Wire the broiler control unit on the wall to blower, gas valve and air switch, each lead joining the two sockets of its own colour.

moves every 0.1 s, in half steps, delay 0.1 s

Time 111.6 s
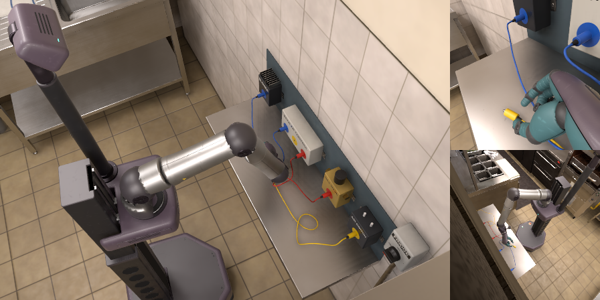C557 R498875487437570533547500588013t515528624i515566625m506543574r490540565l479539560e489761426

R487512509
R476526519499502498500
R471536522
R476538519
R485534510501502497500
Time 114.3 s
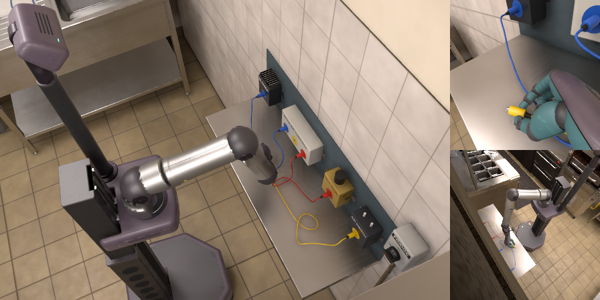C557 R494879491446571545563500577003t515533624i516559625m506544566r490540558l479540554e489762423

R497446492500550500500t502510497m500500497r500501498l500501498
R497442492498550501500
R497442492498550501500
R497442492498550501500m500501499r500502499l500501499
R498444494498550501500
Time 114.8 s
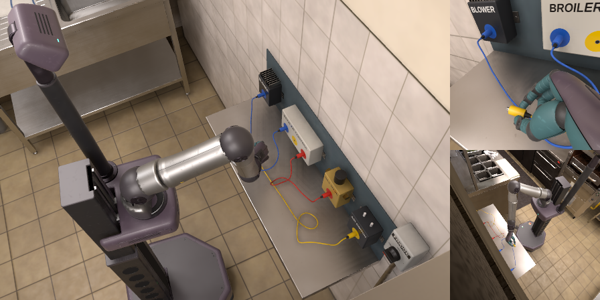C557 R494868491464571560586500551004t515533624i516559625m506544563r490541556l478542552e485750417

R500444493500550500500
R502444492500550500500
R505444489500550500500
R509446489498552501500t503511497i501488496
R514448488498552501500t503514496i502486495
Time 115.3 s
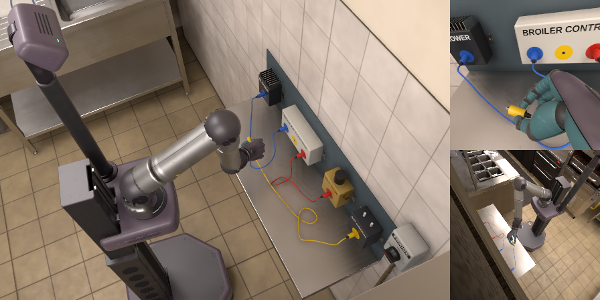C557 R496858490484571568598501522004t515533624i516559625m506545563r490543556l478542551e478740423

R520452486499552498500t504516494i503484494
R527458484499550498500t503519493i503481493
R534468482499550498500t503521492i503479491
R540478480500552500500t503522491i504476489
R542486481500552500500t503520493i504479491
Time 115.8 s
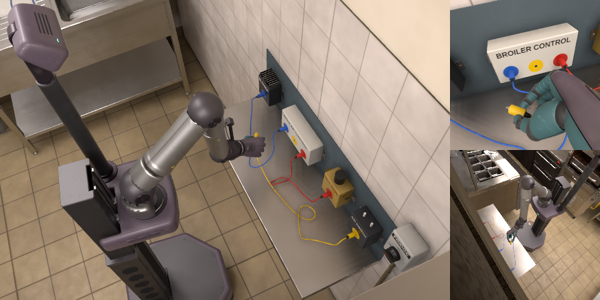C557 R502850488509572569599501487003t517534624i516559625m506545563r490543556l478542551e468730431

R544494479498552501500t502517494i503481493e472496548
R547500480498550501500t503520492i503479491e478502549
R547506480500550500500t503523491i504477490e484510547
R544512482500550500500e491518547
R542520483500552500500t503519493i502479491e498526547
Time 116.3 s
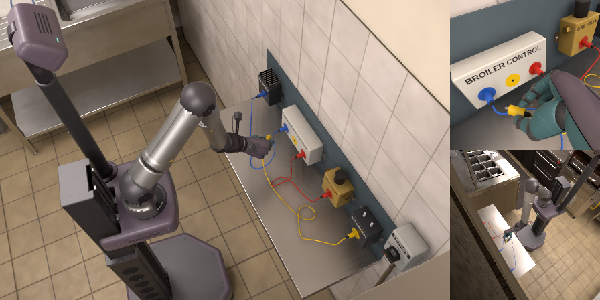C557 R513850484534572561587501451002t516535624i520559626m506545563r490543556l478542551e462730442

R541524489498552501500t503515494i499481492m500500499
R539530493498552501500t505513496i496484493
R538530498498552501500t506508498i494489496
R534526503499550498500t507510497i500491496
R532516507499548498500t504511497i501492497
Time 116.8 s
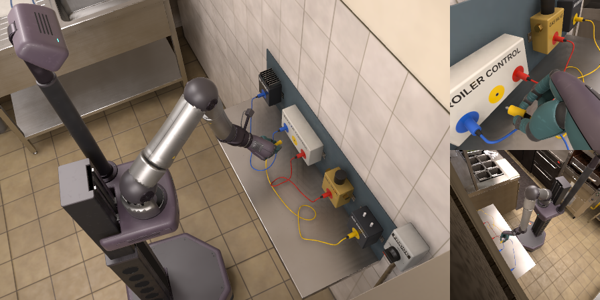C557 R522855482553573544564501423004t519533624i516558625m506545562r490543556l478542551e463737451

R523508509500542500500t501511497
R516502506500532500500t499510497i501491497
hold
R503500501500508500500
hold
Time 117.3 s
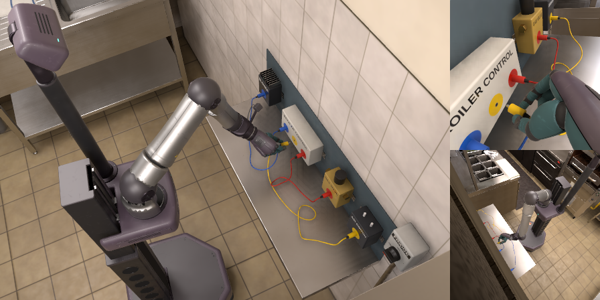C557 R526856483561573533547500412004t519533624i516559625m506545562r490543556l478542551e464742455

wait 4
R498498497
hold
Rt499510497i502490497
hold
hold
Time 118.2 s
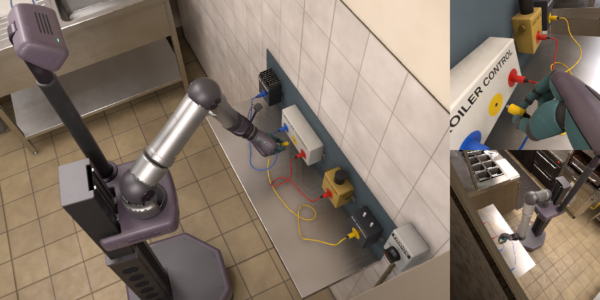C557 R526856483561573532547500412004t518533624i516559625m506545562r490543556l478542551e464742455

R499498496
hold
R503498498498498501500
R510498500499496503500
R517498503498492504500
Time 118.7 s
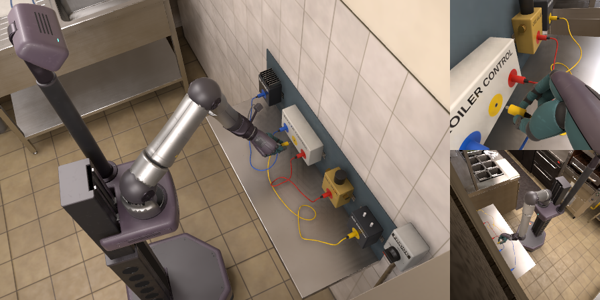C557 R527857483560573533548500412004t517534624i516559625m506545562r490543556l478542551e465742455

R519500504499492506500
R518500505
R517500503
R515498504500498500500
R512498504
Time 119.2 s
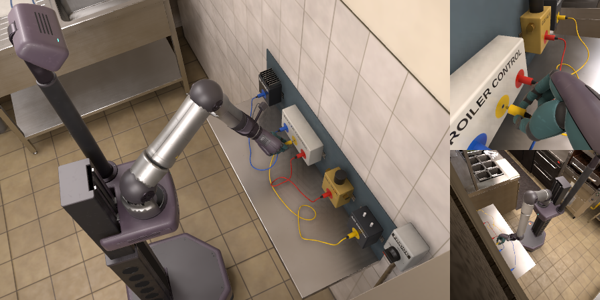C557 R530857485557575534551501414004t517534624i516559625m506545562r490543556l478542551e466742453

R509498503
hold
Rt501510497i501488496
Rt502513496i502485495m500500501
Rt503515495i503483494
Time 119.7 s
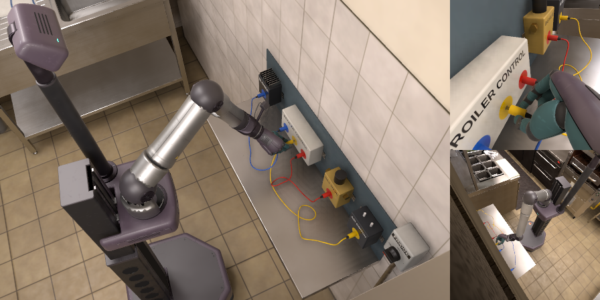C557 R532857485557575534551500414004t516534624i516559625m507545562r490543556l478542551e466743453

Rt503518493i503481492
Rt504522492i504477490
R504498502t504523491
R506496505500502500500
R508496509500504500500i504477490
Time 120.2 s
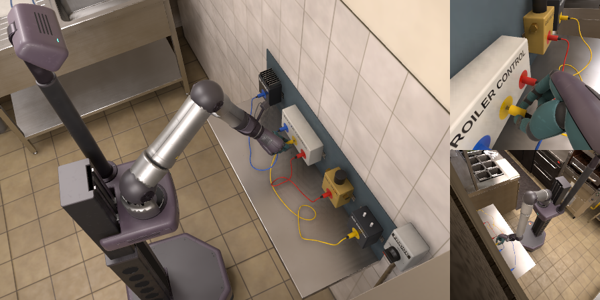C557 R532857485557575534551500414003t516534624i516559625m507545563r490543556l478542551e466743454

R508496509
R508496509502502499500
hold
hold
R507498510502500499500
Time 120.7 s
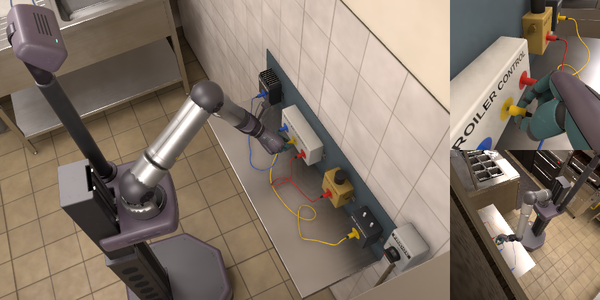C557 R532857485557575532549500413002t515535623i518559625m507545563r490543556l478542551e467744454

hold
hold
Rt506521492i502476489
hold
R505498504t503511496i501487495
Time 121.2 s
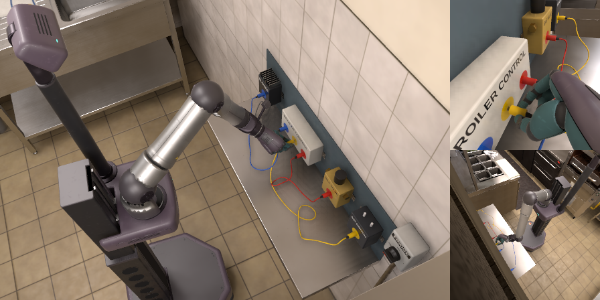C557 R532857486558575532548500413003t516534624i516559625m507545563r490543556l478542551e467744454

R505498497t499501500i502499500
R505498494t499498500i502502500
Rt499497500i501504500
R500498493i501503500
R493498493
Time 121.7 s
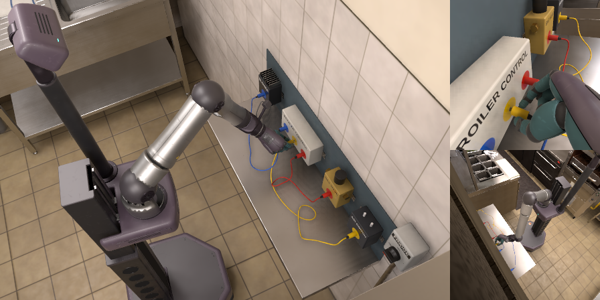C557 R533857486558575533549501413008t515531624i517562625m507545563r490543556l478542551e467744454

R487498492500504500500i501501500
R479498490500510500500
R474500491500516500500
R475504493500520500500
R481506496500518500500
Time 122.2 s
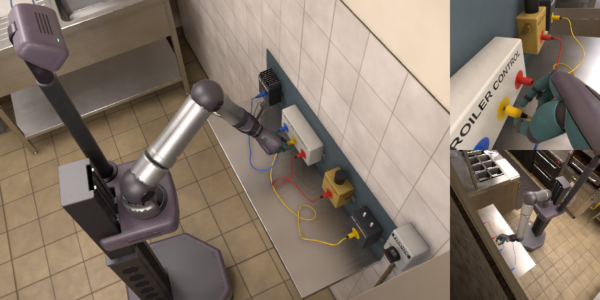C557 R530857484560575529543501410009t515530624i518564625m507545563r490543556l478542551e466744455

Rt500499500i498501500m500499505r500500503l501498502
R493502497500506500500m500500506r500499504l500499503
Ri498501500m500500506r500498507l500499504
Rm500500506r500499504l500499503
Ri499500500m500499504r500500504l501498504
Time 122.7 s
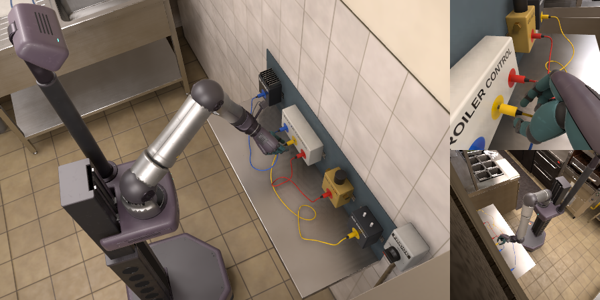C557 R528858484561575525538500407010t515529624i516565625m507544570r490541562l478540555e466745456

R499498498t500503500i499496500m500499504r500499504l501499504
R500498500t500503501r500499503
R499498503t500503501i500495500
Rt500503500i500495500l500500501
Rt500505500i501495500
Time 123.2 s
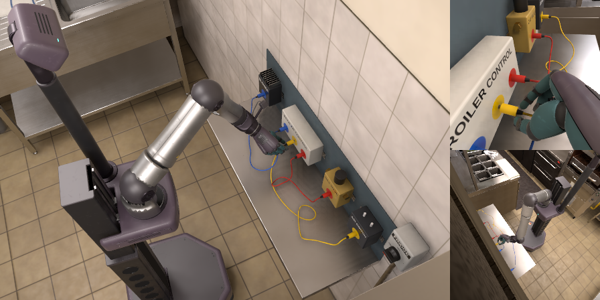C557 R529858484561575525538500407005t515532625i516560625m507543574r490540566l479539559e466745456

Rt500505500i501495500
Rt500505500
Rt500505500i500500499
Rt500504498i500495498
R504496499t501508496i502489496m500500497r500501498l500500498
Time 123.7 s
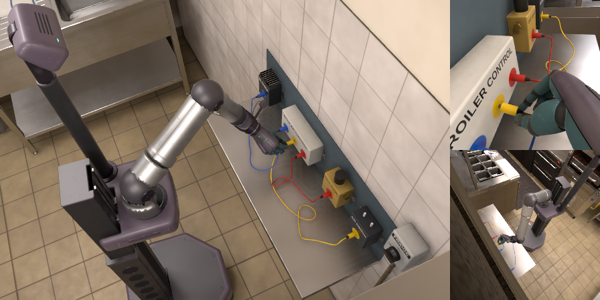C557 R528858485561575525538500407000t515538625i516557625m507543574r490540566l479539560e466745456

R506494501t501511495i502485495r500500497l501500497
R511492505t501507498i501491498m500500497r500500497
R515492511t501509498i501491497m500500497r500500497l501501497
R519492514t502510497i502489496m500500497r500500497
R523494513t502512496i502487495m500500497r500500497l500500498
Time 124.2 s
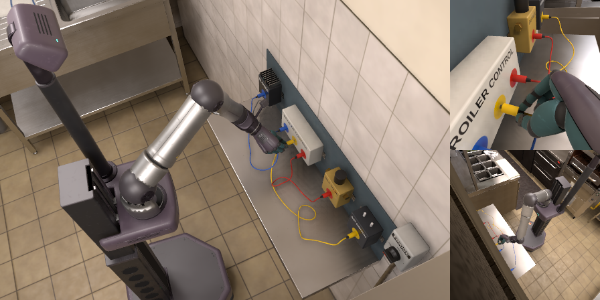C557 R529857485561575525537500407000t514539624i516556626m507543569r490540561l479540555e466746456

R522494511t503513496i503485495m500500497r500500497l500500498
Ri503484494m500500497l500500498
Rt503512496m500500497r500501497l500501498
Rt503512496m500500497l500501498
hold
Rm500501498r499501499l500501499
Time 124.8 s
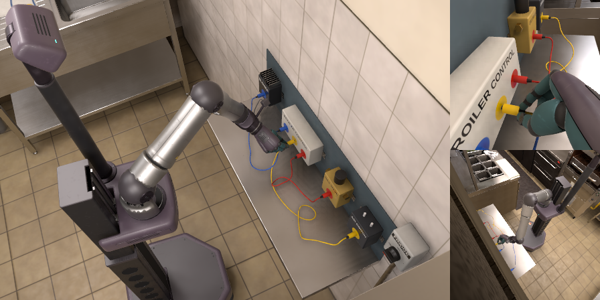C557 R530857485561576524537500407000t513541623i516558626m507544564r491541557l479541552e467746456

R519496514
R520494515
R521494517r500502499
R520496515
hold
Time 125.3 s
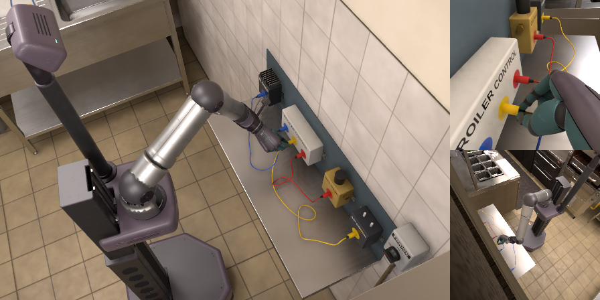C557 R530857486561576524537500407000t513541624i516558626m507545563r490543556l478542551e467746456

hold
hold
R509498506t503511496
R499498498t503503498i502491496m500500502r500499502l500499501
R498498497t502487501i500507500m500500504r500499503l501497503
R496496498t501477501i499518500m500498508r500498508l501498507
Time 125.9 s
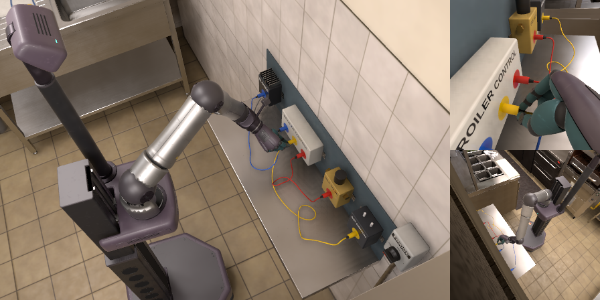C557 R530857486561575525537500407000t514540623i516558626m507545564r490543557l478541552e467745456

R492488496t501477501i499520500m499499508r500499505
R484478491t500486500i499516499l500500504
R473464485i500506500m500501504r500500502l500500502
R463452482i500501500m500500502
R450440476i500498500r500500502
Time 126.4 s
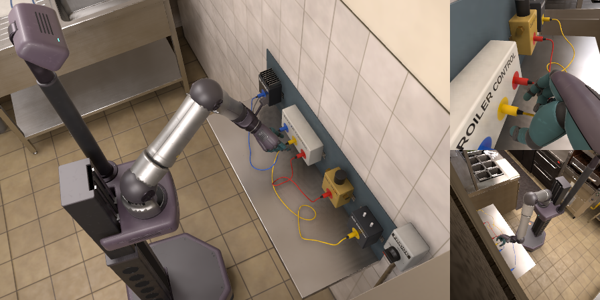C557 R528853485561575525538501407031t515516624i515579626m506544574r490541564l479539559e464741454

R438430470
R429426467r500499501
R423426466r500499501
R420430465
R422432464
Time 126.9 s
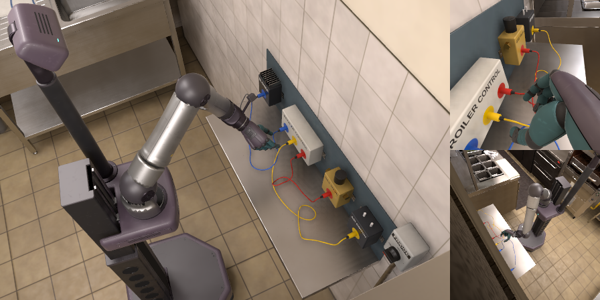C557 R515839479561575526538501407030t515516624i515578625m506543574r490540566l479539559e454727447

R429440467
R442452472
R462468480
hold
hold
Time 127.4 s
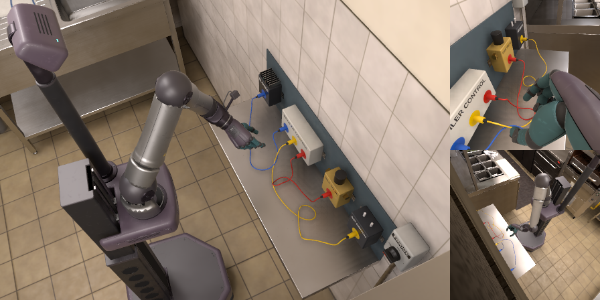C557 R503829474561575526538501407030t515516624i515578625m506543574r490540566l479539559e446718441

hold
hold
hold
hold
hold
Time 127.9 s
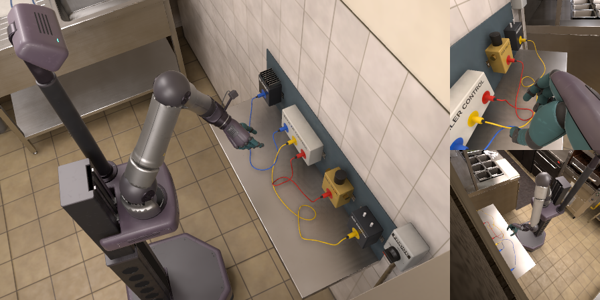C557 R503829474561575525538501407030t515516624i515578625m506543574r490540566l479539559e446718440

hold
hold
hold
hold
hold
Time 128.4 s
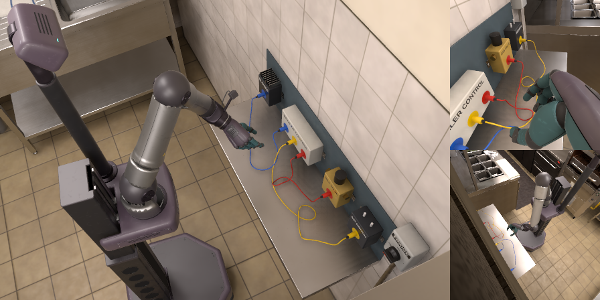C557 R503829474561575525538501407030t515516624i515578625m506543574r490540566l479539559e446718440

done
